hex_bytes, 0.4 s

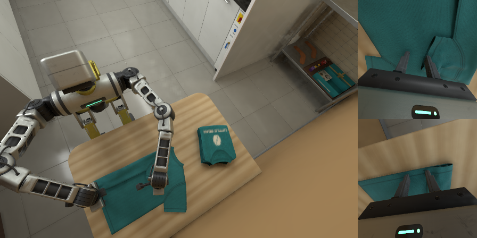R -256 949 0, 0 100 0, -50 0 86, 41. L 13 947 63, 0 100 0, -5 0 100, 40. Base. Camera 1768, 11 91 41, 99 -12 0

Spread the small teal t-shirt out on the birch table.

7FC7C36C2800800800AFA7E380F6C6800800800ADD800800800
